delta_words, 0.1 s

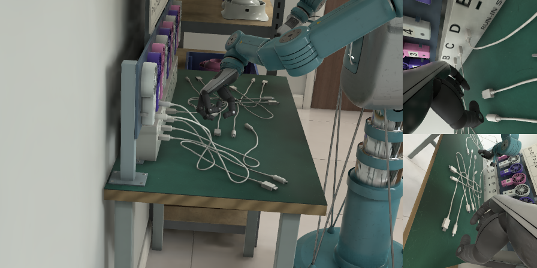R 285 504 1934, -33 92 23, -57 0 -82, 15, tips 18 26 106, 17 68 108, 7 43 74. L 84 563 1436, 25 84 -49, 89 0 46, 15, tips 17 -25 107, 17 -68 108, 6 -44 74. Base. Camera 605, 2 39 92, 100 -6 0

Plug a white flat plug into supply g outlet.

R open 1t500500500i500500500m500500500 L down 13 away 1 tipaway 0 open 4t500503500i500498500m500500499
